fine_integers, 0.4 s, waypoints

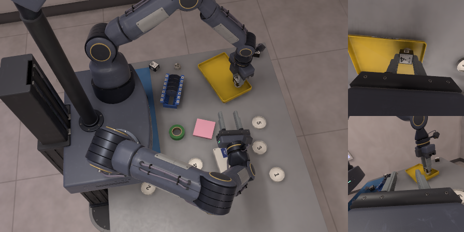R 460 -39 147, 0 100 0, 97 0 -25, 48. L 555 174 48, -4 2 -100, 33 -94 -3, 34. Base. Camera 260 -664 1326, 0 49 -87, 99 -14 -7
46021,-3934,14732,-13159,-10187,-10175,4759,55467,17415,4802,-30675,-5295,530,3425,0,0,0

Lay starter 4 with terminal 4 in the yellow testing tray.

46024,-4002,14766,-13218,-10289,-10223,4759,55467,17415,4202,-30695,-5277,499,4425,52,29,-1
